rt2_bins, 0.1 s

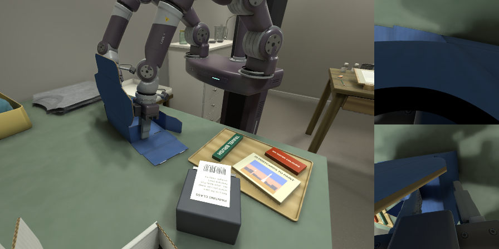R 506 -133 73, 10 54 -83, 11 -84 -53, 54. L 488 82 23, 18 2 -98, 11 -99 0, 6. Base. Camera 664 596 379, -50 -70 -52, -82 57 2

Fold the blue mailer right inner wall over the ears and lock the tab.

0 128 130 125 114 127 128 110 128 128 128 128 128 128 255 128 128 128
